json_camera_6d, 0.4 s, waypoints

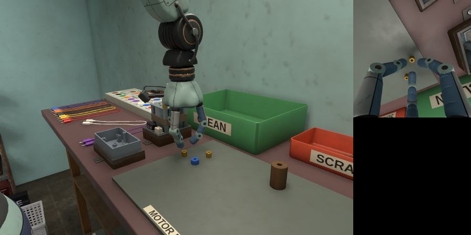R 19 54 615, 4 95 32, 44 -30 84, 26, tips 0 -21 147, 18 11 147, -18 11 147. Base. Camera 300, -5 -95 -31
{"arm": {"position": [0.019, 0.054, 0.615], "rotation": [-0.897, -0.104, 0.431, 0.441, -0.303, 0.845], "gripper": 0.026, "thumb": [0.000, -0.021, 0.147], "index": [0.018, 0.011, 0.147], "middle": [-0.018, 0.011, 0.147]}, "base": [0.000, 0.000, 0.000]}

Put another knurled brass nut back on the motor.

{"arm": {"position": [0.020, 0.065, 0.618], "rotation": [-0.907, -0.090, 0.411, 0.418, -0.303, 0.856], "gripper": 0.026, "thumb": [0.000, -0.021, 0.147], "index": [0.019, 0.011, 0.147], "middle": [-0.018, 0.011, 0.147]}, "base": [0.000, 0.000, 0.000]}
